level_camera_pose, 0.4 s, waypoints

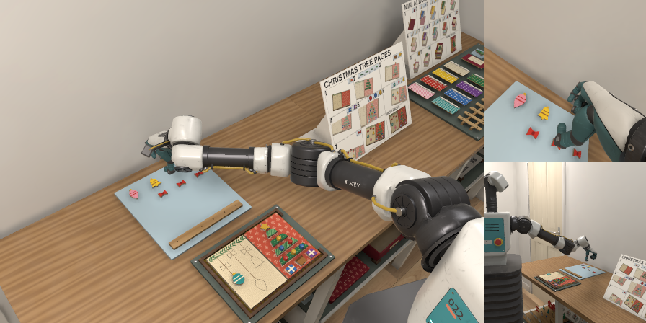R -150 935 897, -1 100 -1, -64 0 76, 31, tips 15 15 107, 16 78 107, 6 44 74, -10 40 66, -22 39 60. Base. Camera 1008, 6 71 70, 100 -9 0
R463734474499600499436500576031t500500500i500500500m500500500r500500500l500500500 B500500500

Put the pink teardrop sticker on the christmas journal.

R461734473500600500436500577031 B544520519
